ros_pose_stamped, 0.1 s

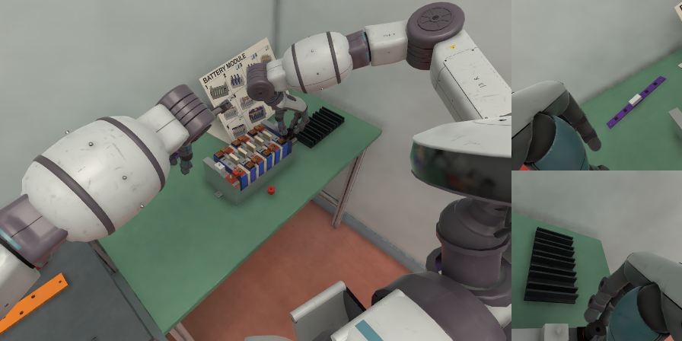R 758 -168 154, 1 0 -100, -24 -97 0, 17, tips 14 38 153, 34 72 154, 10 80 156. L 641 260 308, 1 0 -100, -93 -36 0, 11, tips 22 -36 153, 23 -81 155, 9 -54 93. Base. Camera 101 331 850, 58 -32 -75, -49 -87 -2
right_pose: {position: {x: 0.7578, y: -0.1679, z: 0.1535}, orientation: {x: -0.993, y: 0.119, z: -0.005, w: 0.000}}
right_gripper: {position: 0.0174}
right_thumb: {thumb_x: 0.0141, thumb_y: 0.0383, thumb_z: 0.1531}
right_index: {index_x: 0.0344, index_y: 0.0722, index_z: 0.1542}
right_middle: {middle_x: 0.0097, middle_y: 0.0801, middle_z: 0.1556}
left_pose: {position: {x: 0.6414, y: 0.2600, z: 0.3079}, orientation: {x: 0.823, y: -0.568, z: 0.004, w: 0.000}}
left_gripper: {position: 0.0112}
left_thumb: {thumb_x: 0.0217, thumb_y: -0.0358, thumb_z: 0.1535}
left_index: {index_x: 0.0229, index_y: -0.0805, index_z: 0.1555}
left_middle: {middle_x: 0.0087, middle_y: -0.0543, middle_z: 0.0927}
base: {forward: 0.0000, left: 0.0000, turn_left: 0.000}

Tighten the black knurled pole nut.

right_pose: {position: {x: 0.7550, y: -0.1682, z: 0.1538}, orientation: {x: -0.993, y: 0.121, z: 0.000, w: 0.000}}
right_gripper: {position: 0.0186}
right_thumb: {thumb_x: 0.0151, thumb_y: 0.0378, thumb_z: 0.1531}
right_index: {index_x: 0.0344, index_y: 0.0735, index_z: 0.1542}
right_middle: {middle_x: 0.0097, middle_y: 0.0812, middle_z: 0.1546}
left_pose: {position: {x: 0.6406, y: 0.2598, z: 0.3083}, orientation: {x: 0.823, y: -0.568, z: 0.004, w: 0.000}}
left_gripper: {position: 0.0114}
left_thumb: {thumb_x: 0.0218, thumb_y: -0.0355, thumb_z: 0.1535}
left_index: {index_x: 0.0225, index_y: -0.0803, index_z: 0.1554}
left_middle: {middle_x: 0.0087, middle_y: -0.0543, middle_z: 0.0929}
base: {forward: -0.0001, left: 0.0000, turn_left: 0.000}
